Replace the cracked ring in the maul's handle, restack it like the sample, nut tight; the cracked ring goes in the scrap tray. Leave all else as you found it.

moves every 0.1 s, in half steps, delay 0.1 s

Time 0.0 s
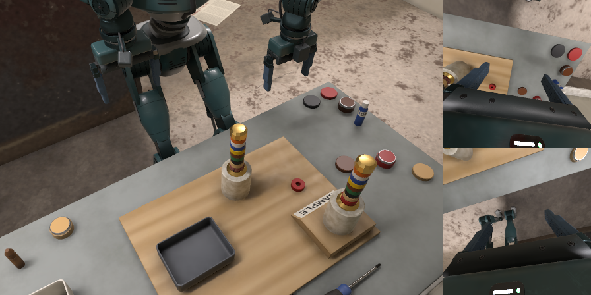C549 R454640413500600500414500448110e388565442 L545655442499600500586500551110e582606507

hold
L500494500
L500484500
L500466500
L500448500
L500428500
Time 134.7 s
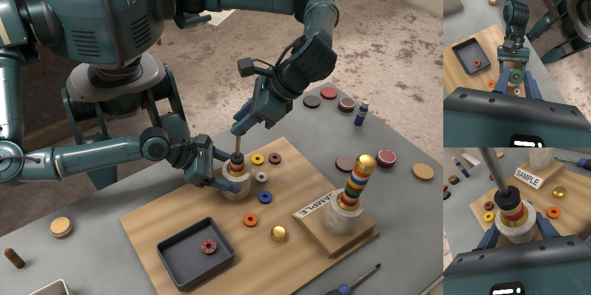C549 R514683387585553501501500400072e394653371 L510640387444582510516500599030e557608454

L500510500e501496504
L500510500
L500510500
L500510500
L500508500
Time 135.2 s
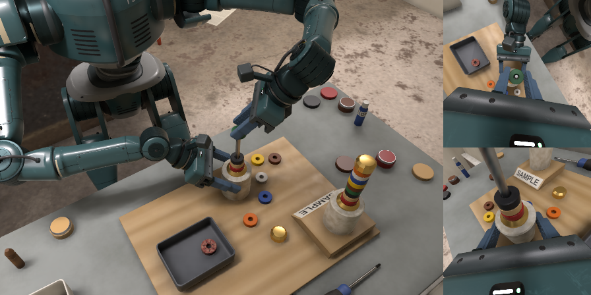C549 R514683387585553501501500400072e394653371 L510643387444582510516500599030e557608454

L500506500
L500506500
hold
hold
hold
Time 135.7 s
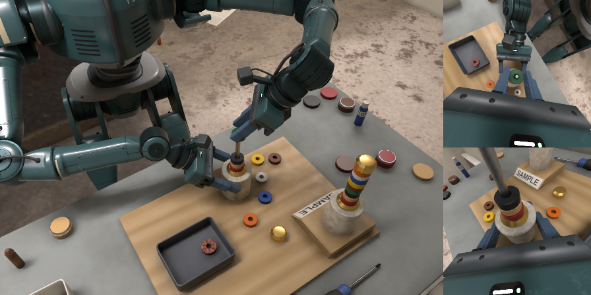C549 R514683387585553501501500400072e394653371 L510645387443582509516500599030e557609455

L500510500
L500524500
L500546500
L500560500
L500560500
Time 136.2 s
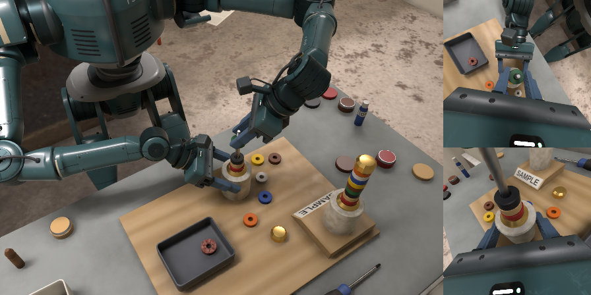C549 R514683387585553501501500400072e394653371 L510652387443582510516500599030e557611455

L500550500
L502532500
L500516500498502500500
L500506500
L500502500500500500516
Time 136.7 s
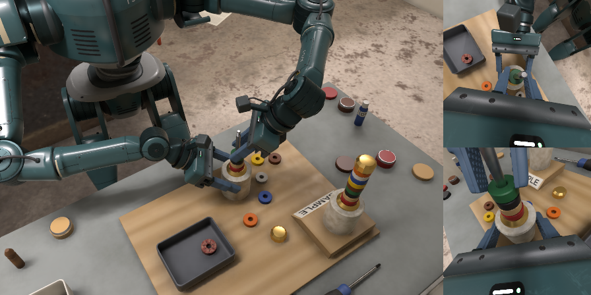C549 R514683387585553501501500400072e394653371 L510661387444582509517500599030e557616455

hold
hold
hold
hold
hold
L504490499500500500504
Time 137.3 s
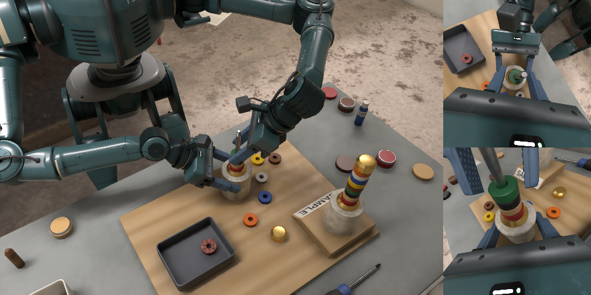C549 R514683387585553501501500400072e394653371 L510661387443582509516500599046e557616455

L510480497
L529474496
L547474494
L556484501500498500500
L553502515500494500500
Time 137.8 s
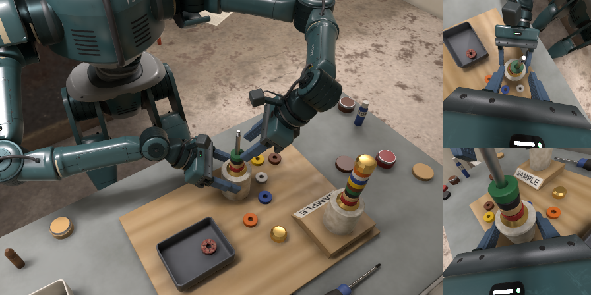C549 R514683387585553501501500400072e394653371 L518656386443582509516500599050e558614455

L548530534500490500500e518504547
L540552547500486500500
L539562555500482500500
L539566559500482498500
L539566561500482498500
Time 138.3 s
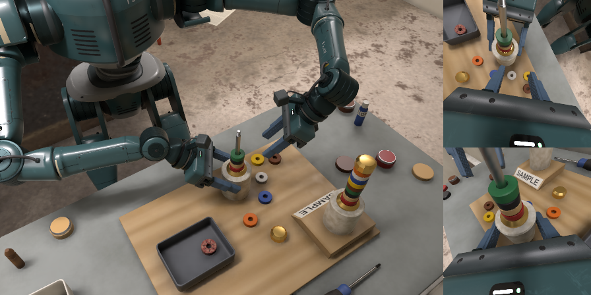C549 R514683387585553501501500400072e394653371 L530667397443582502504500600050e561617469

L535564559500482500500
L528566550500486500500
L518560535500490500500
L508546517
L501530506
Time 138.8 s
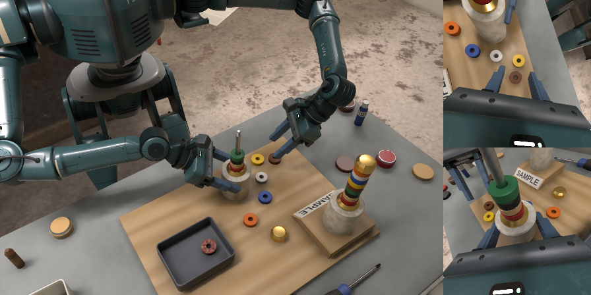C549 R514683387585553501501500400072e394653371 L537684410443582494491500600050e563621485

L498514502
hold
hold
hold
L502506498500500500496
L502512498
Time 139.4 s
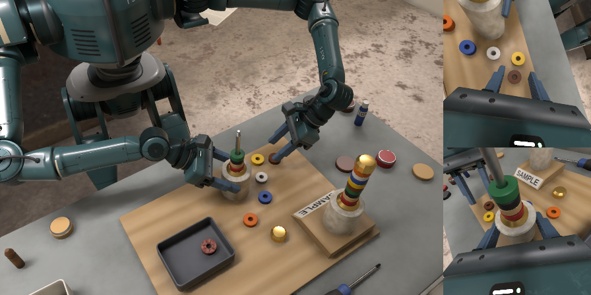C549 R514683387585553501501500400072e394653371 L537687410443582494491500600050e563622486

L500522500
L498530500
L500526500
L502516500
L500508500
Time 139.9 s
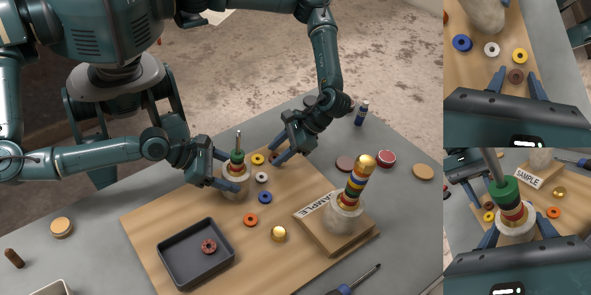C549 R514683387585553501501500400072e394653371 L537693410443582494491500600046e562624484

hold
hold
L500500500500500500460
L500500500500500500460
L500500500500500500460
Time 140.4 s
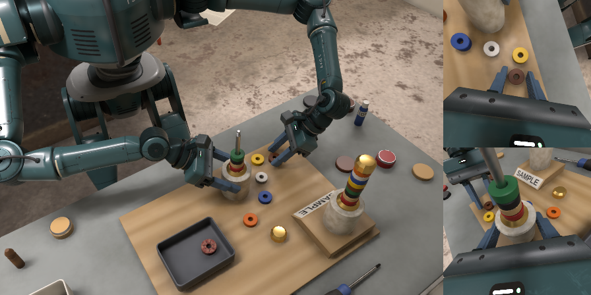C549 R514683387585553501501500400072e394653371 L537694410443582494491500600035e562624484

hold
hold
hold
L500488500
L500474500
L498448498
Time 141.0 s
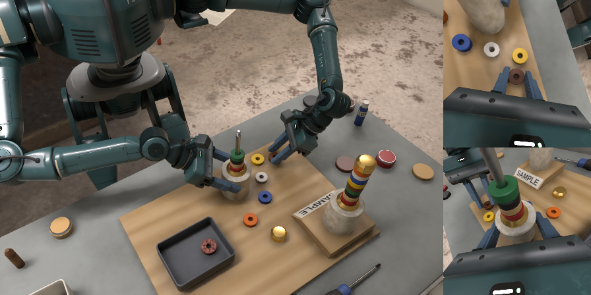C549 R514683387585553501501500400072e394653371 L537692410443582494491500600032e562624484

L493428493502502500500e502476500
L482412484502506500500e503470492
L475406477500510500500
L469402474500512502500
L469402474500512502500
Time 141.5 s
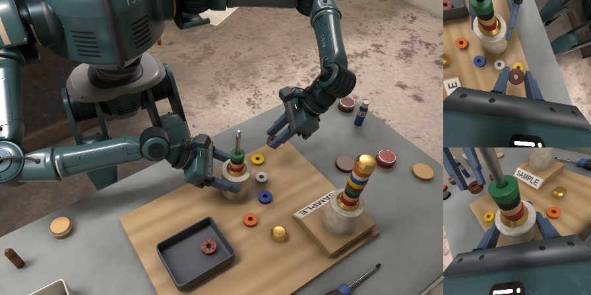C549 R514683387585553501501500400072e394653371 L533670406443582498496500600032e563618483

L469404474500512500500
L469404472500512500500
L466406469500512500500
L462412467500512502500
L453434460500512502500e484466435
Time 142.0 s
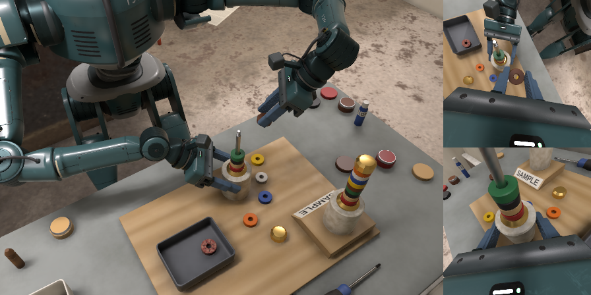C549 R514683387585553501501500400072e394653371 L524644399443582504508500600032e562612472

L446458453500512500500e480474433
L448484453500510500500e480486439
L455502460500506500500e482496451
L473514476
L489520491
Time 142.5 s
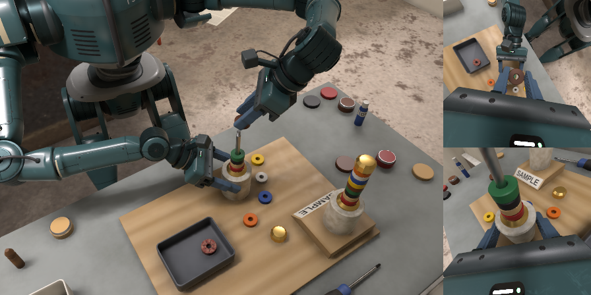C549 R514683387585553501501500400072e394653371 L511637387444582510516500599032e557606455

L498516498
hold
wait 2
L500502500
L500506500500502500500
L500508500
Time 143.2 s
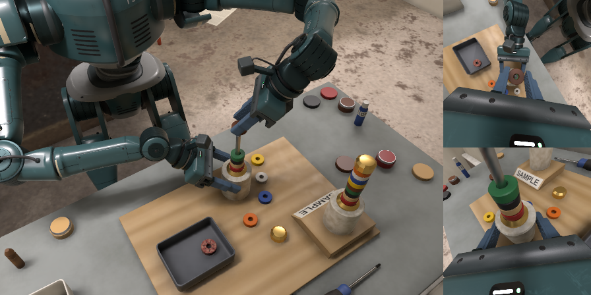C549 R514683387585553501501500400072e394653371 L511640387444582509516500599032e557607454

L500510500
L500510500
L500510500
L500510500
L500510500
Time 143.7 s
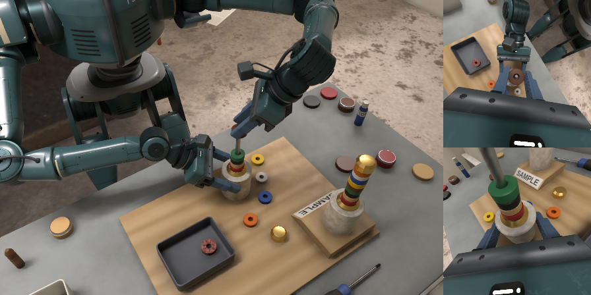C549 R514683387585553501501500400072e394653371 L511642387444582510517500599032e557608454

L500510500
L500510500
L500506500
hold
hold
hold
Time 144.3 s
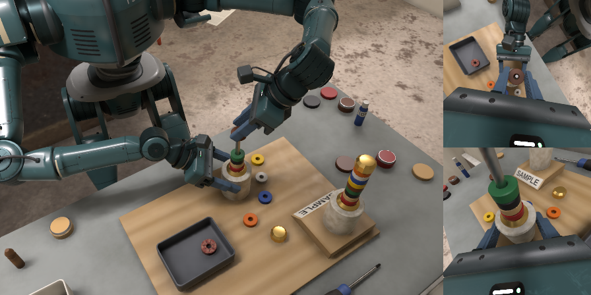C549 R514683387585553501501500400072e394653371 L510644387443582510517500599032e557609454

L502504500
hold
L500498500
hold
L498498498
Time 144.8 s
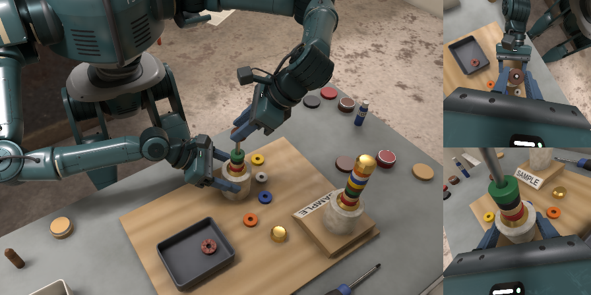C549 R514683387585553501501500400072e394653371 L510645387444582510517500599032e557609454

hold
L502500500
L502500500
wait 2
L500502500
L500504500
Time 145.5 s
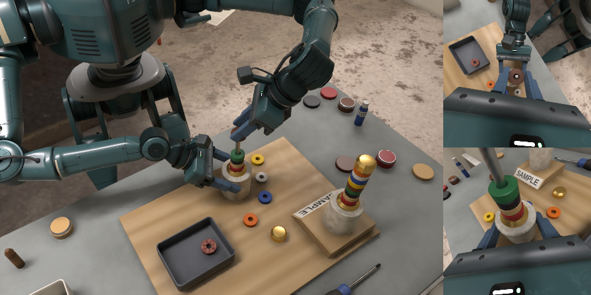C549 R514683387585553501501500400072e394653371 L510644387444582510517500599032e557609454

L500504500
hold
L502502500
hold
hold
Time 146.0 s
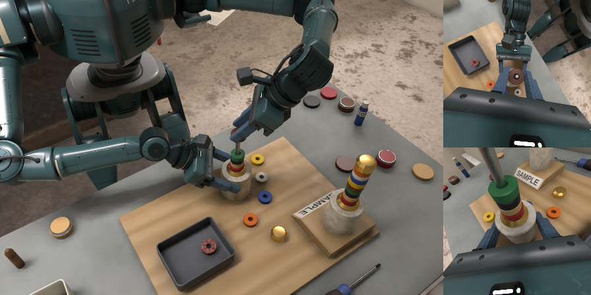C549 R514683387585553501501500400072e394653371 L510645387444582510517500599032e557610454

L500508500
L500520500
L500538500
L500550500
L500546500
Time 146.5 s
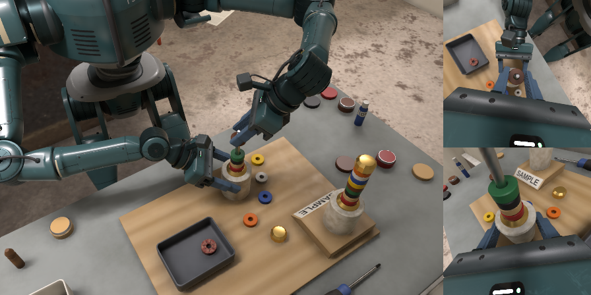C549 R514683387585553501501500400072e394653371 L510648387444582510517500599032e557612455

L502536500
L500524500
L500514500
L500506500
L500502500500500500514
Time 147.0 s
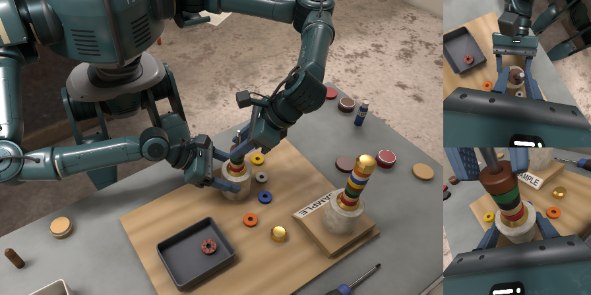C549 R514683387585553501501500400072e394653371 L510658387444582510517500599032e557615455

hold
hold
hold
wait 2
L504490499500500500504
L512480498
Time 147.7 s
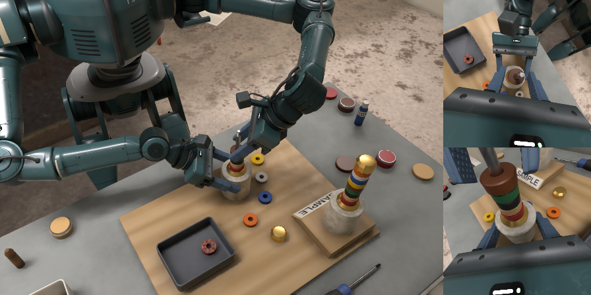C549 R514683387585553501501500400072e394653371 L510659387444582510517500599046e557615455

L529472496
L545472494
L550486500500498500500
L545506512500494500500e508494519
L530532530500490500500
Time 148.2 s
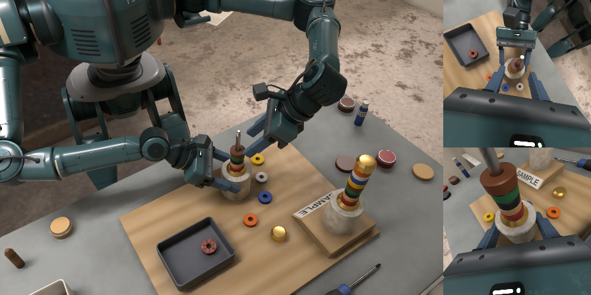C549 R514683387585553501501500400072e394653371 L519653386444582509516500599050e558614456

L519552545500486500500
L513568554500482500500
L511574558500482500500
L511576560500482500500
L511576560500482500500
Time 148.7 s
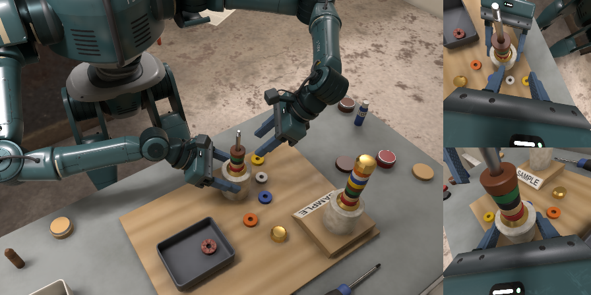C549 R514683387585553501501500400072e394653371 L525667398443582501503500600050e562618472

L508572547500486500500
L502564533500490500500
L498548518500494500500
L497532508
hold
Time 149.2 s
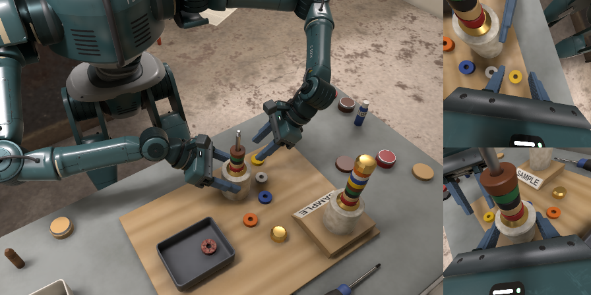C549 R514683387585553501501500400072e394653371 L526685409443582494491500600050e563622485

L500504500
hold
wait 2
L500506500500500500496
L500512498
L500522498
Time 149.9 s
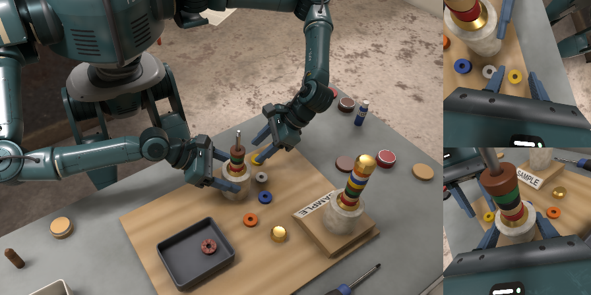C549 R514683387585553501501500400072e394653371 L526687409443582494490500600046e562623485

L502528500
L502524500
L500516500
L500508500
hold
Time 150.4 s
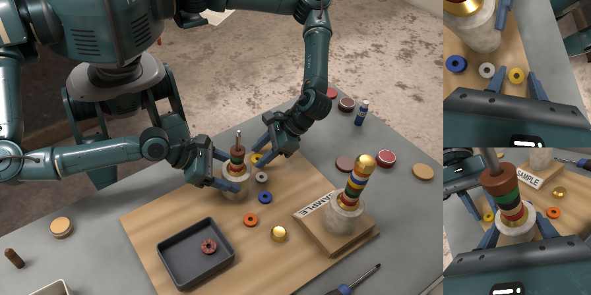C549 R514683387585553501501500400072e394653371 L526693409443582494490500600046e562625483

hold
L500500500500500500460
L500500500500500500460
L500500500500500500460
hold
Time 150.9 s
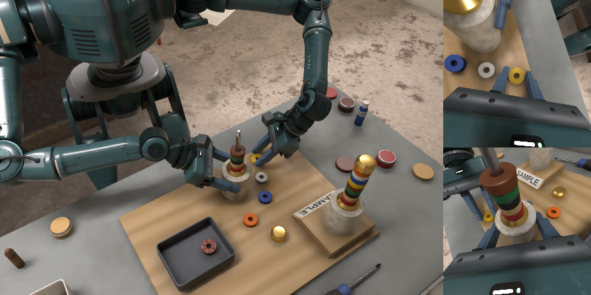C549 R514683387585553501501500400072e394653371 L526694409443582494490500600033e562625483

hold
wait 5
L500488500
L498474500
L498452498e502480500
L497430494502502500500
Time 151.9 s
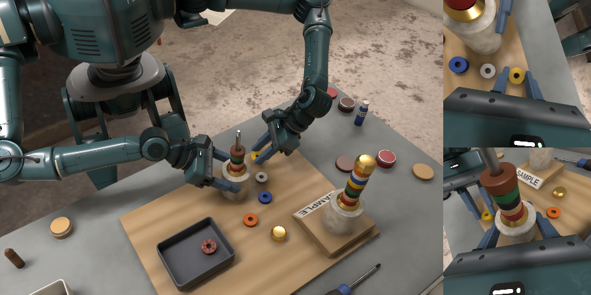C549 R514683387585553501501500400072e394653371 L526691409443582494490500600033e562624484

L493412489500506500500
L488402484500510500500
L486398482500512500500
L486400480502512500500
L484400480502512502500
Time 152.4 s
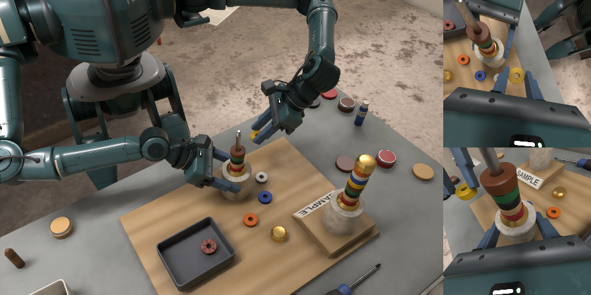C549 R514683387585553501501500400072e394653371 L523665405443582499498500600033e563618482

L485402478500512502500e495468461
L483404474500514500500e494466455
L480412469500514500500e489468442
L469436458500512500500e484472433
L462462447500510500500
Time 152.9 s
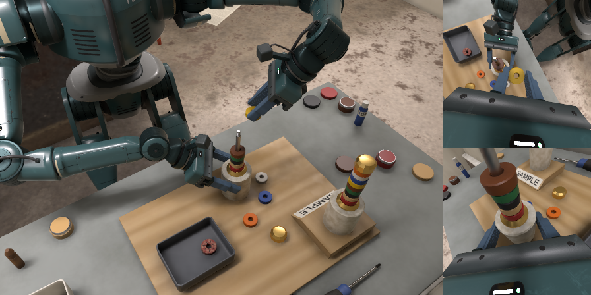C549 R514683387585553501501500400072e394653371 L518639398443582506510500599033e561610469

L464488447500508500500
L470504454500506500500
L481516471500504500500
L494520487
L500514498
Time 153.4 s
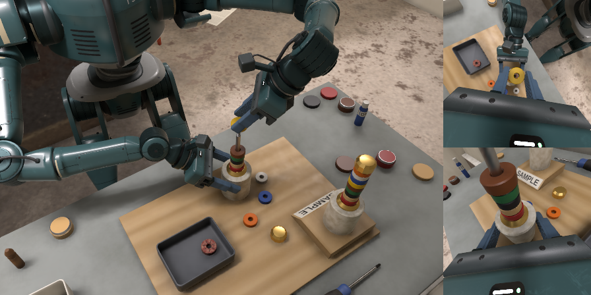C549 R514683387585553501501500400072e394653371 L511638387444582510517499599033e557607454

L500506500
hold
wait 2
L500504500
L500508500
L502510500
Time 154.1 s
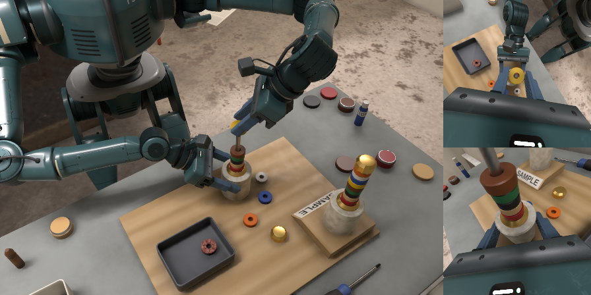C549 R514683387585553501501500400072e394653371 L511640387444582510517499599033e557608454

L502510500
L500510500
L500510500
L500510500498500500500
L500510500
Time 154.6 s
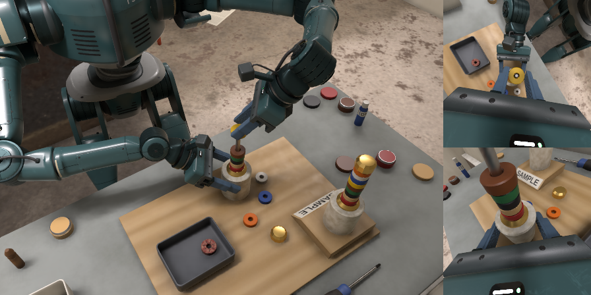C549 R514683387585553501501500400072e394653371 L511642387444582510517499599033e557609454

L500508500
L500508500
hold
hold
hold
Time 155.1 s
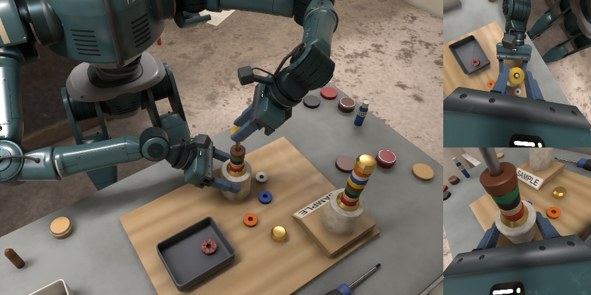C549 R514683387585553501501500400072e394653371 L511645387444582509517500599033e557610454

hold
L500508500
L500516500
L500530500
L500540500
L502538500
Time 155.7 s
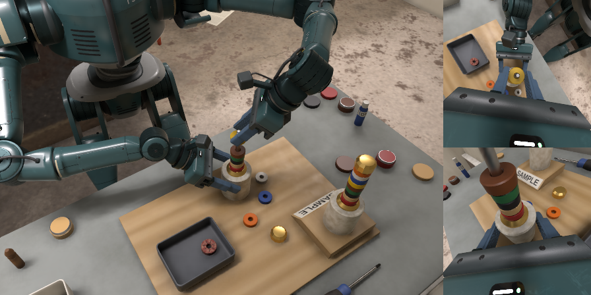C549 R514683387585553501501500400072e394653371 L511648387444582509517500599033e557612455

L502530500
L500518500
L500512500
hold
L500502500500500500513
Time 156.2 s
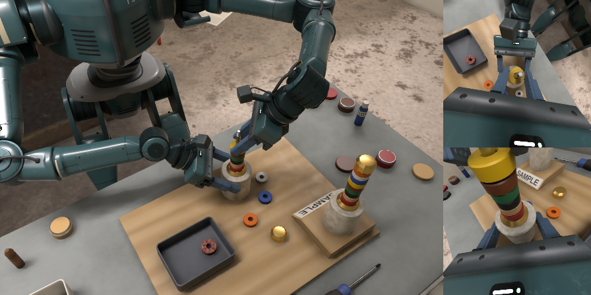C549 R514683387585553501501500400072e394653371 L511655387444582509517500599033e557615455

hold
hold
hold
hold
hold
L504490499500500500504
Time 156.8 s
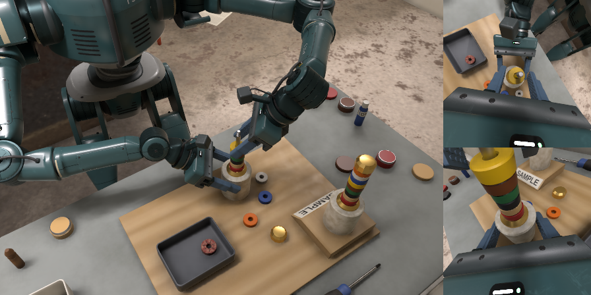C549 R514683387585553501501500400072e394653371 L511656387444582509517500599046e557615455

L512478498
L533472494e500484502
L551474492e500484502
L554496489500496500500e500496500
L546524488500490500500e501508504
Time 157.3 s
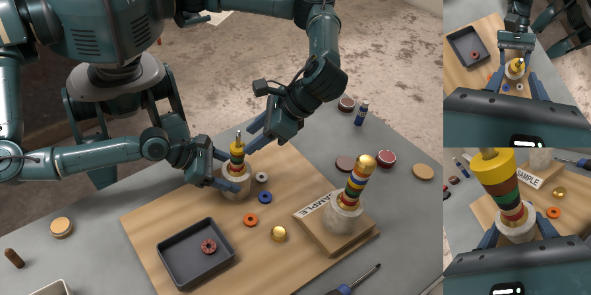C549 R514683387585553501501500400072e394653371 L519650385444582509516500599050e557612455

L534560486502484500500
L526586485500480500500
L522600483500478500500
L520600484500478500500
L514594486500482500500
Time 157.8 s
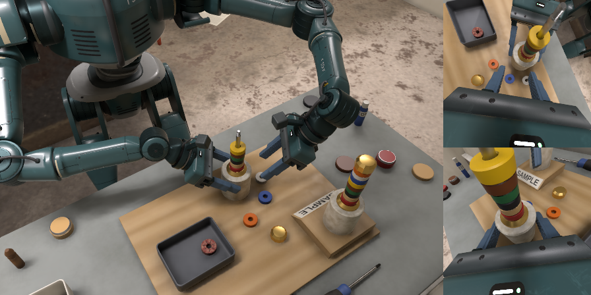C549 R514683387585553501501500400072e394653371 L527670381442582500499500600050e558619456

L509580489498486498500
L503558494498492498500
L498536498
L498516500
hold
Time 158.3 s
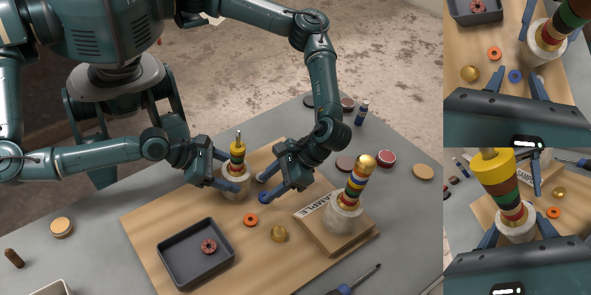C549 R514683387585553501501500400072e394653371 L528687379443582494490500600050e557627456

L500500500
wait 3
L500504500500500500496
L500512500
L500524498
L498530498e495506491
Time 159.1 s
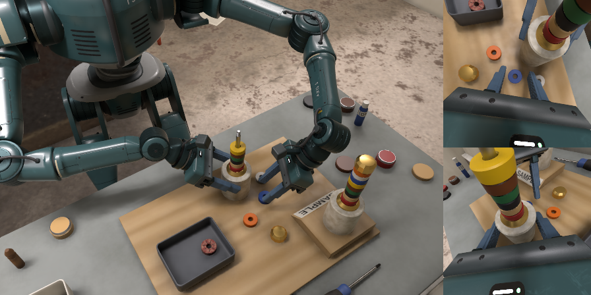C549 R514683387585553501501500400072e394653371 L528688379443582494490500600046e557628456

L498524498
L500516500
L500510500
hold
hold
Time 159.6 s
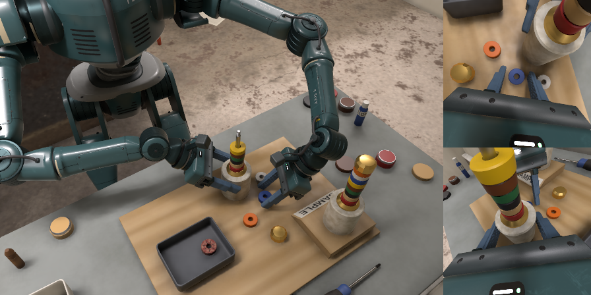C549 R514683387585553501501500400072e394653371 L528694379443582495491500600046e556629454

L500498500500500500460
L500498500500500500460
L502500500500500500460
hold
hold
L500500500500500500464
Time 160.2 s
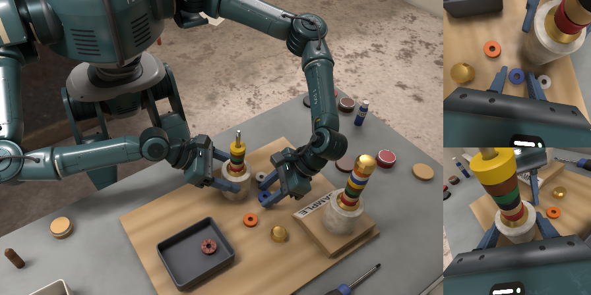C549 R514683387585553501501500400072e394653371 L528694379443582495491500600036e556629454

hold
hold
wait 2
L500488500
L500474500
L498452500
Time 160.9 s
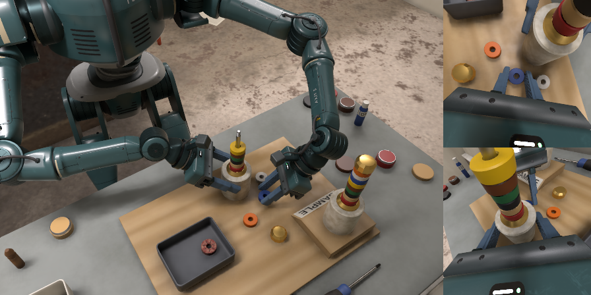C549 R514683387585553501501500400072e394653371 L528692379443582494490500600032e556629454

L496432501
L496412501500506502500
L496402503502510502500
L493398505502512500500
L491398505500514500500
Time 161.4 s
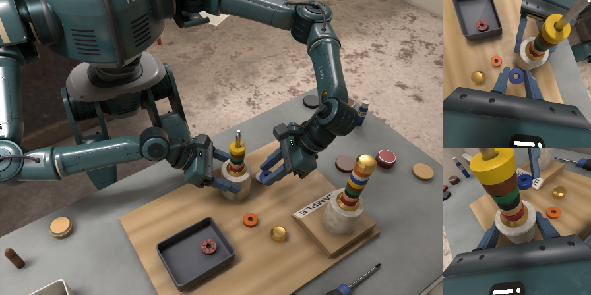C549 R514683387585553501501500400072e394653371 L527670379443582497495500600032e557621456

Re500502500 L492398503500514500500e497456490
L492398503500512500500e494452485
L487404506502512500500
L478412511500514502500
L460438517500512502500
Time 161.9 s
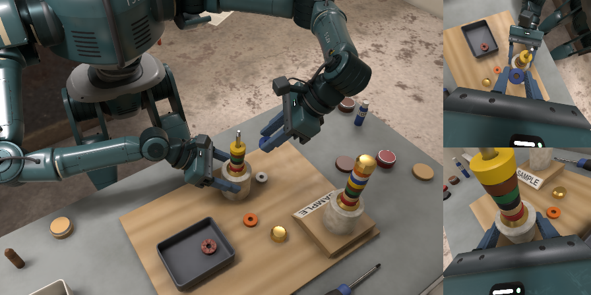C549 R514683387585553501501500400072e394654371 L524643381443582505508500600032e556610453

L447464523500510500500
L442488525500510500500
L451504520500508500500
L470516512
L487520504
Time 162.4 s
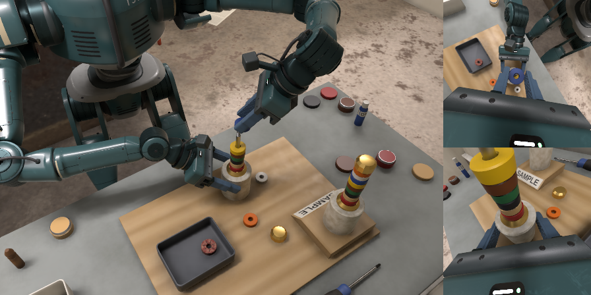C549 R514683387585553501501500400072e394654371 L512637386444582509516500599032e556607454

L498514502
hold
L500500500
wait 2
L500504500
L500508500
